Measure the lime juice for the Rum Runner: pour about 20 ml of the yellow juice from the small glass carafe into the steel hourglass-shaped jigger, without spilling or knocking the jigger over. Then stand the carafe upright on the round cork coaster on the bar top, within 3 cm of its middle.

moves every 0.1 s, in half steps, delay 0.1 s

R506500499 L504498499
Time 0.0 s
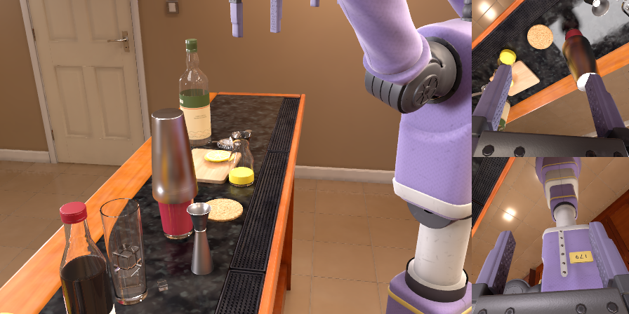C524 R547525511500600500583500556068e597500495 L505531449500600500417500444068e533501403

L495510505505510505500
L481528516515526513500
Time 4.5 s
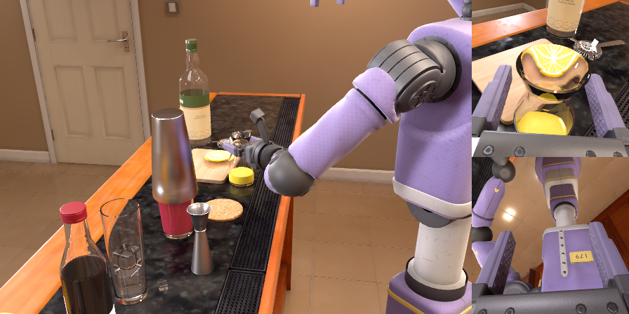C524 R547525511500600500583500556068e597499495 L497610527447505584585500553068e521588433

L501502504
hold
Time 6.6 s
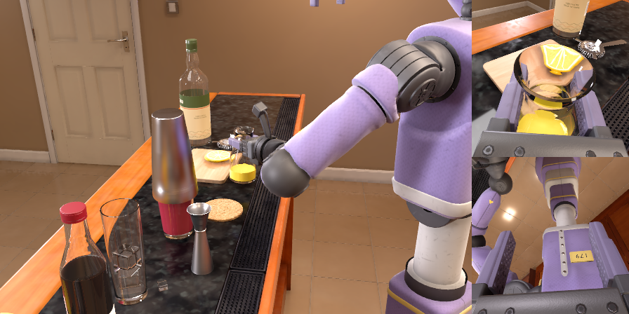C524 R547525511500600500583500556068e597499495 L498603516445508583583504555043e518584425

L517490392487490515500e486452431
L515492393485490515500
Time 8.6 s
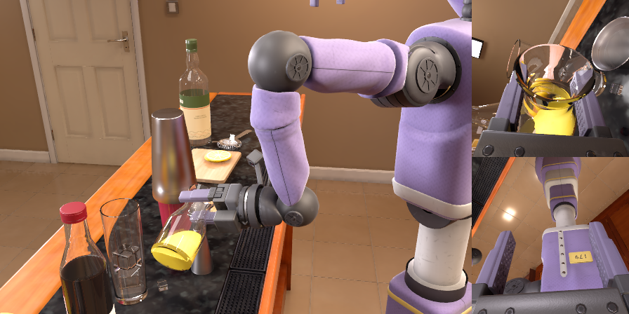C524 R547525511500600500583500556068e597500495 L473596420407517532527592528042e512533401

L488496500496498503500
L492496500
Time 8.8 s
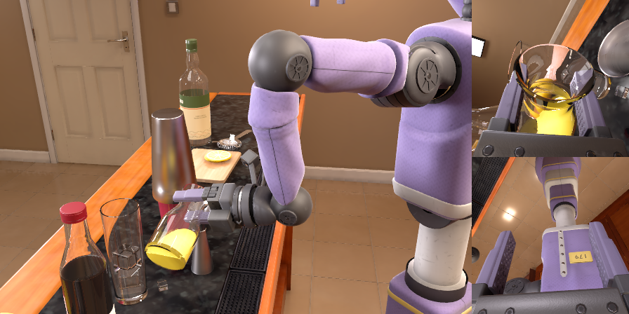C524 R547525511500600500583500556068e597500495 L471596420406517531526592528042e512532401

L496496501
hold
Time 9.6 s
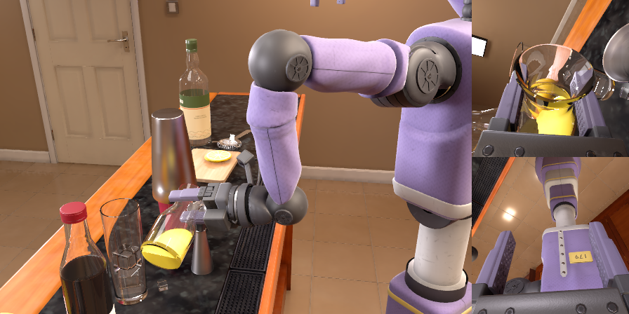C524 R547525511500600500583500556068e597500495 L470596420406517530526593527042e512532401

hold
hold
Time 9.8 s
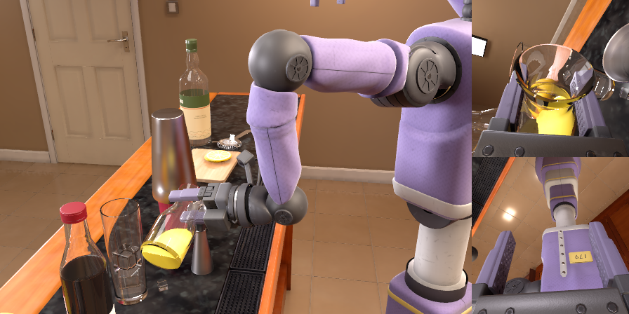C524 R547525511500600500583500556068e597500495 L470596420406517530526593527042e512532401

hold
hold
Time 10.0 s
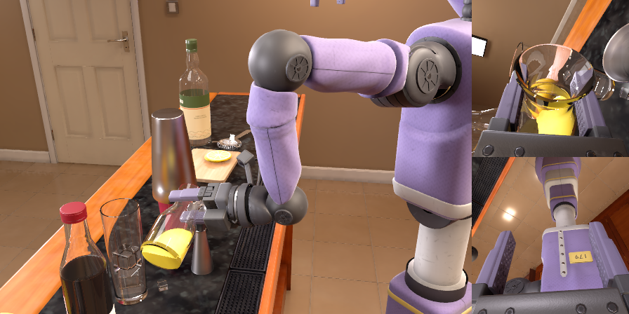C524 R547525511500600500583500556068e597500495 L470596420406517530526593527042e512532401

hold
hold
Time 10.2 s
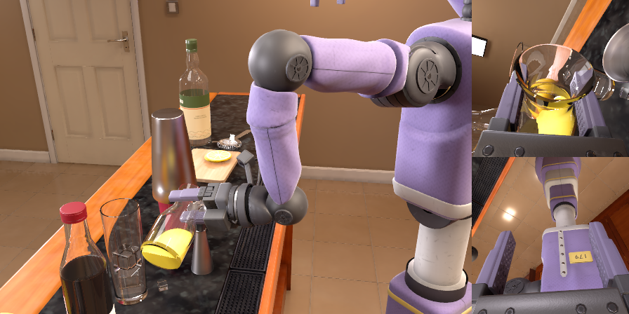C524 R547525511500600500583500556068e597500495 L470596420406517530526593527042e512532401

L506502507484496503500
L505506513470494504500
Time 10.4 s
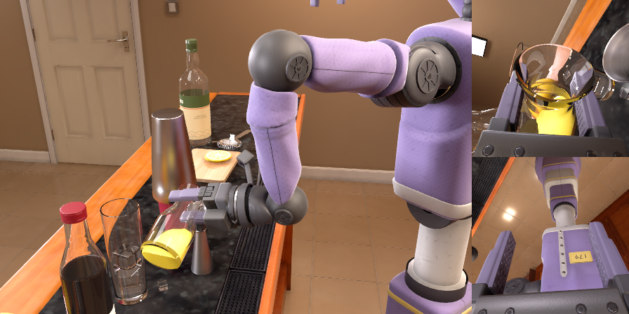C524 R547525511500600500583500556068e597500495 L470596420406517530525593525042e512532401

L505504513467496507500
L506500511469500508500
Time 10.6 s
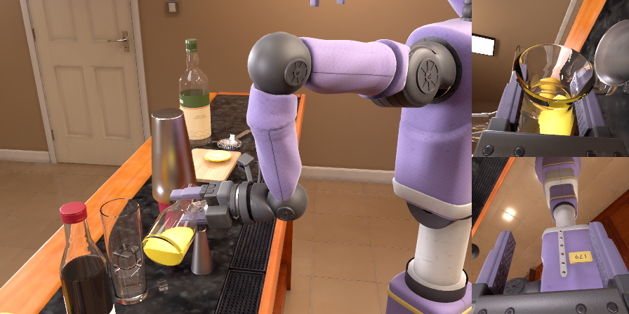C524 R547525511500600500583500556068e597500495 L470597422405519525523596514042e512533401

L507496505475500507500
L507494503483500506500
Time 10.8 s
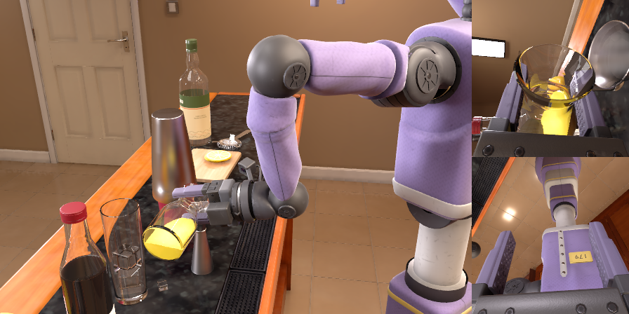C524 R547525511500600500583500556068e597500495 L470598423404518523519598503042e512534401

L504494501489500504500
hold
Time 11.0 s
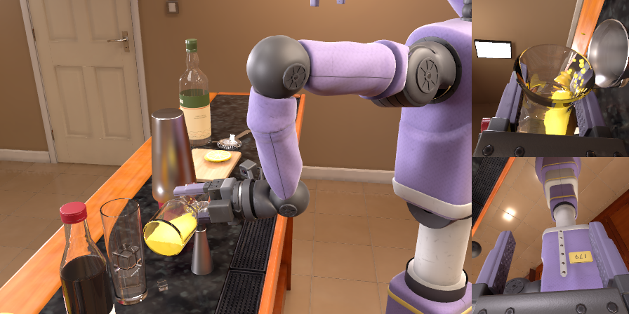C524 R547525511500600500583500556068e597500495 L471597423404518522517598498042e511534402

hold
L504496501498500502500
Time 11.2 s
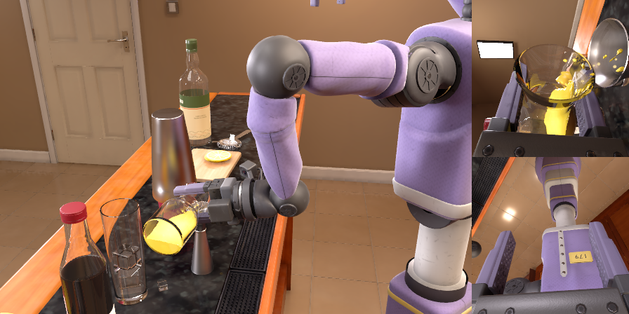C524 R547525511500600500583500556068e597500495 L471597423404517521517598496042e511534402

L504496501496500503500
hold
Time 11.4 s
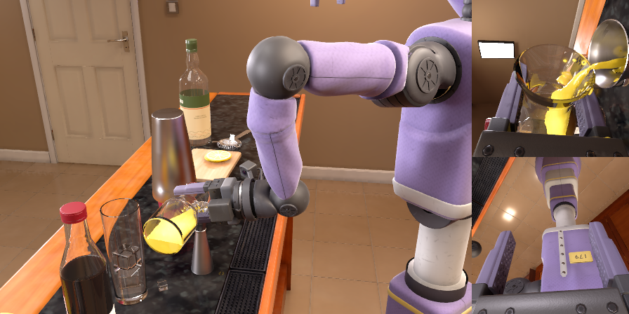C524 R547525511500600500583500556068e597500495 L471597423404517521516599496042e511534402

L504498499498500500500
L504496499496500501500
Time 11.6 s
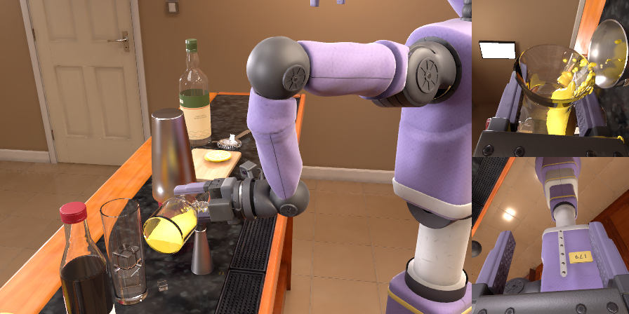C524 R547525511500600500583500556068e597500495 L471597423404517521516599495042e511535402

L504496499
hold
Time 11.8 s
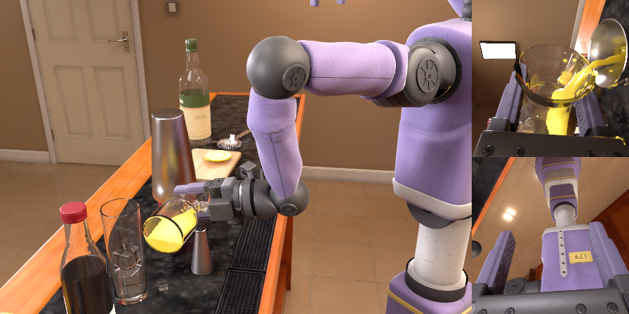C524 R547525511500600500583500556068e597500495 L471597423404517521516599494042e511534402

L504498499496500503500
L504496499
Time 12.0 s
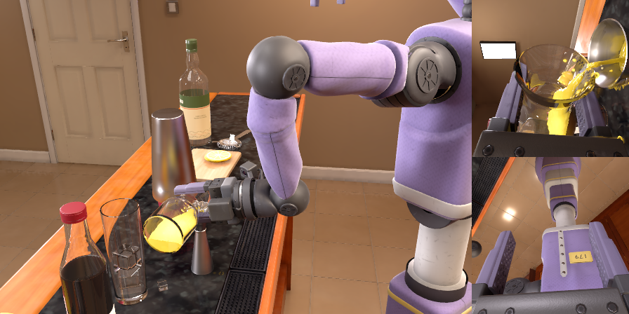C524 R547525511500600500583500556068e597500495 L471597423404517521516599494042e511534402

hold
hold
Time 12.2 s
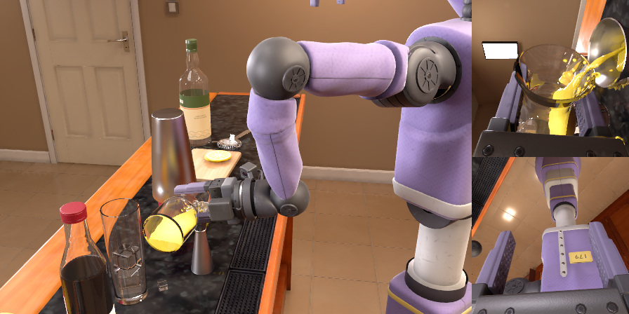C524 R547525511500600500583500556068e597500495 L471597423404516521515599493042e511535402

hold
hold
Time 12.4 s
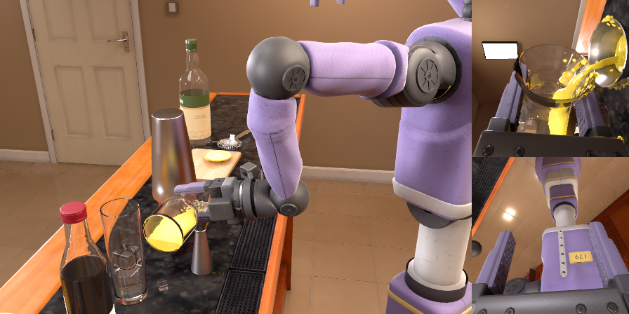C524 R547525511500600500583500556068e597500495 L471597423404516521515599493042e511535402

L504496501496500501500
L504496501492500502500
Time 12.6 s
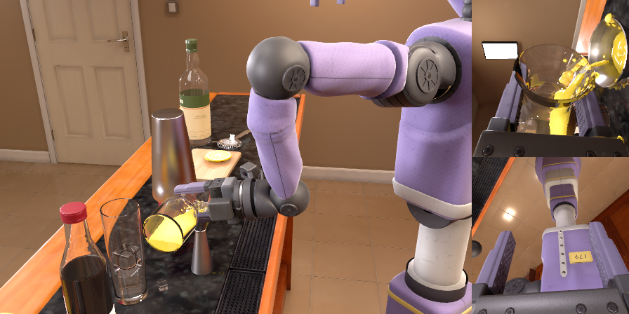C524 R547525511500600500583500556068e597500495 L471597423404516521515599492042e511535402

hold
L504496499496500503500
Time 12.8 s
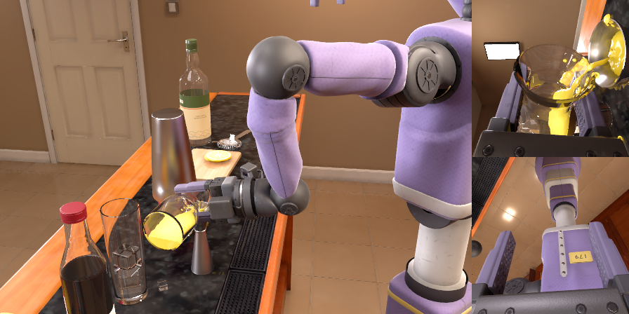C524 R547525511500600500583500556068e597500495 L471597424403516520515598490042e511534402

L504496499496500503500
hold
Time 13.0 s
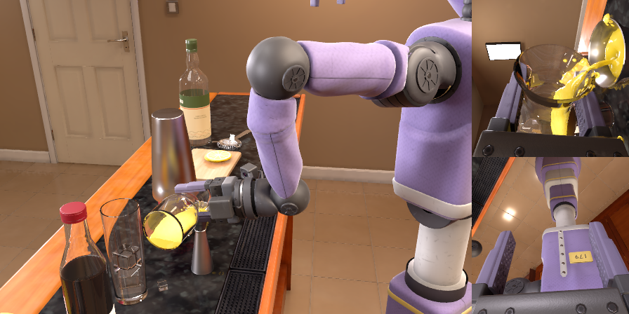C524 R547525511500600500583500556068e597500495 L471596424403516520514598489042e511535402

L504500497509500496500
L503504495523500491500
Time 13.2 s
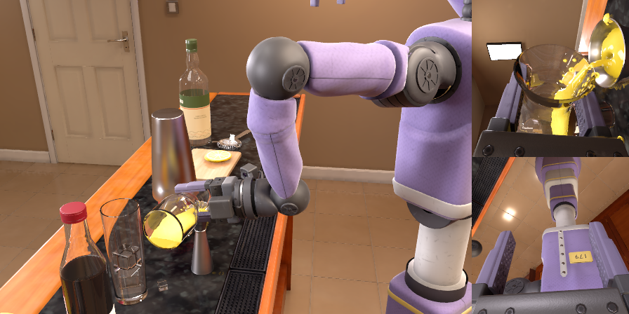C524 R547525511500600500583500556068e597500495 L471597424403516520514598490042e511535402

L502504491531500490500
L500500490533500491500
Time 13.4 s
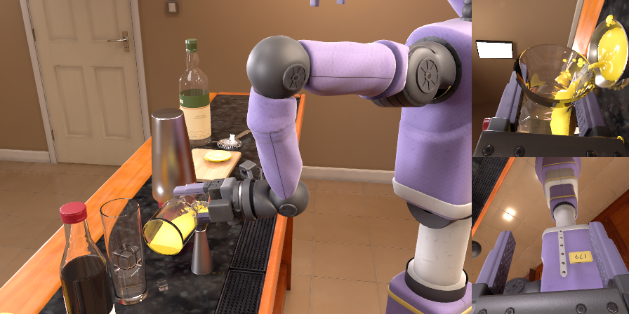C524 R547525511500600500583500556068e597500495 L471597423404518522519598500042e511534402

L500494490535500491500
L502488487533500489500
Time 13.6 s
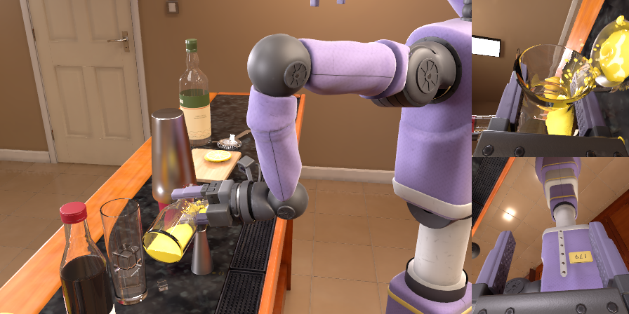C524 R547525511500600500583500556068e597500495 L470598422405519525523596513042e512534401

L502490491519500494500
hold
